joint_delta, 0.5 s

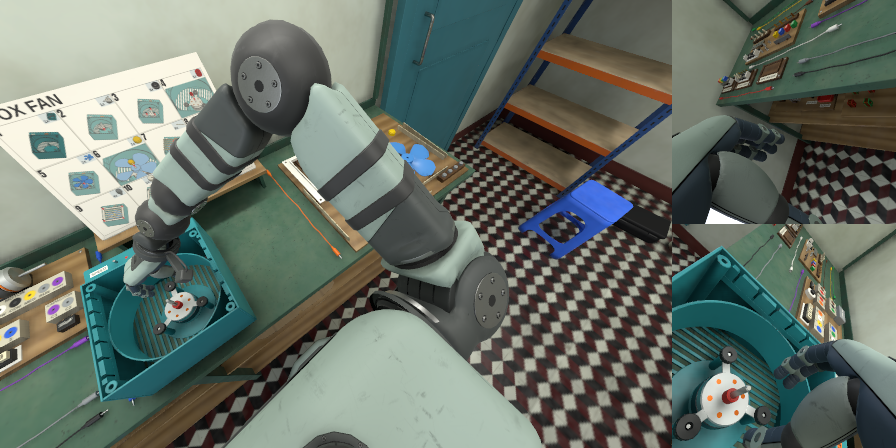R joints 132 -6 37 97 -3 -11 -45, 461 115 160, 0 1 -100, 33 94 1, 49, tips 12 9 105, 20 70 105, 6 71 105, -8 34 54. L joints 153 33 -104 127 -58 8 -34, 141 590 168, 0 0 -100, -63 -78 0, 81, tips 13 10 103, 18 -89 104, 3 -89 105, -11 -90 102. Torso joints 719. Base. Head -43 57. Camera 104 -43 639, 40 -37 -84, -68 -74 0

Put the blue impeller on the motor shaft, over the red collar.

R584658416699527603506513t501493500i500506500m500506500r500500501 L500500500499500499501500 B500500500
